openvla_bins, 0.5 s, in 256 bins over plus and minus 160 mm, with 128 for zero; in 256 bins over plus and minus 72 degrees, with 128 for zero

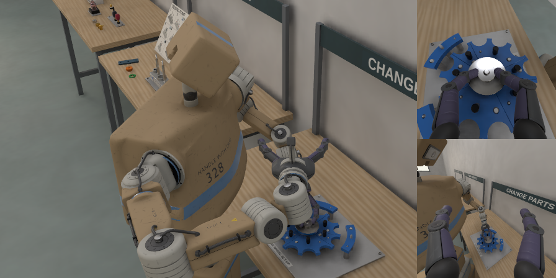R 198 9 1287, 14 -49 86, 99 -1 -16, 126, tips 0 -74 146, 0 74 147. L 331 279 1858, 25 94 -23, -96 21 -19, 26, tips 0 21 145, 0 -21 146. Base. Camera 1365, -7 -83 -55

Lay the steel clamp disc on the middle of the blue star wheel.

128 128 128 128 128 128 255 128 128 128 128 128 128 128 136 133 128 128 128 22 128 128 128 128 128 128 128 128 128
